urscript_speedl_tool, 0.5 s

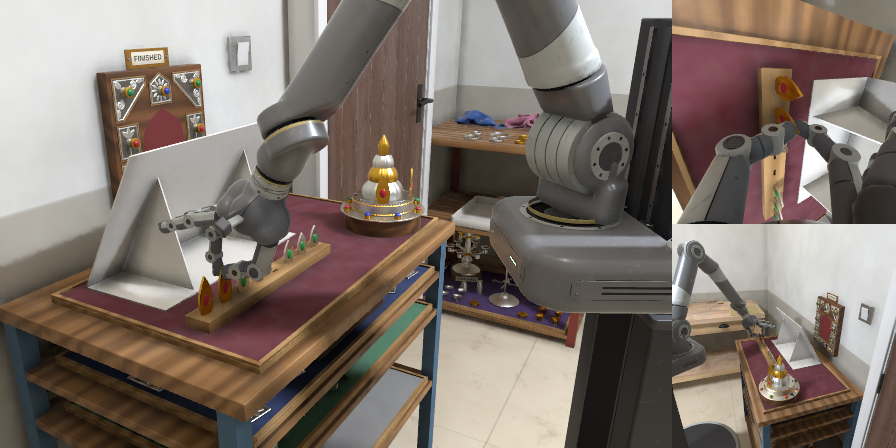R -173 398 878, -41 88 23, -77 -47 43, 0, tips 0 4 169, 30 126 155, 0 22 180, -30 127 155. Base. Camera 486, 0 34 94, 100 0 0

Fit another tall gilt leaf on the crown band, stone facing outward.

speedl(in_tool([-0.086, 0.050, -0.137, -0.01, -0.23, 0.42]), a=5)
rq_move(255)
set_thumb([0.000, 0.000, 0.000])
set_index([0.000, 0.000, 0.000])
set_middle([0.000, 0.000, 0.000])
set_ring([0.000, 0.000, 0.000])
set_base([0.000, 0.000, 0.000])
